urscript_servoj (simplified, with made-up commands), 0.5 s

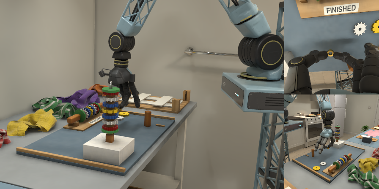R joints -16 35 -26 122 30 30 84, 603 -54 882, 1 0 -100, -45 -89 0, 14, tips 0 -23 158, 30 107 171, 0 14 160, -30 104 172. Torso joints 509. Camera 495 1294 1243, 1 -98 -22, -100 -2 4
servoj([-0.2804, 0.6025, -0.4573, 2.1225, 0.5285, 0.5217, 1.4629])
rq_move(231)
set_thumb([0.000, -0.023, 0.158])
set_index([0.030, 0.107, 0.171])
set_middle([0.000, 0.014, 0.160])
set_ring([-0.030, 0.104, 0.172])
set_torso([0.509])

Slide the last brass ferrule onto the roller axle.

servoj([-0.5291, 0.4817, -0.5480, 2.0987, 0.3999, 0.6642, 1.6582])
rq_move(255)
set_thumb([0.000, -0.020, 0.157])
set_index([0.030, 0.100, 0.173])
set_middle([0.000, 0.010, 0.158])
set_ring([-0.030, 0.101, 0.173])
